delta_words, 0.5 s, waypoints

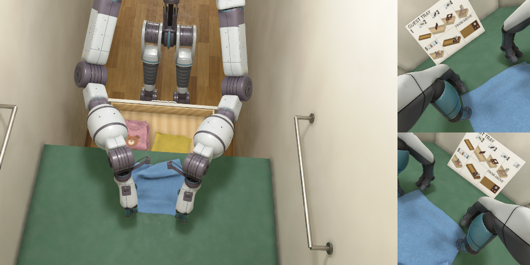R -108 1533 455, 2 99 11, 11 10 -99, 38, tips 22 28 153, 30 86 155, 6 87 154. L 98 1534 440, -2 99 11, 10 -10 99, 43, tips 21 -26 153, 30 -89 155, 6 -90 154. Base. Camera 2385, 10 88 46, 99 -11 0

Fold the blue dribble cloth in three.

R right 1 down 19 away 10 ccw 1 tipleft 1 close 13t500506500i500495499m500497500 L down 19 away 2 tipaway 1 cw 1 tipright 2 close 1t500500500i500500500m500501500 B500500500
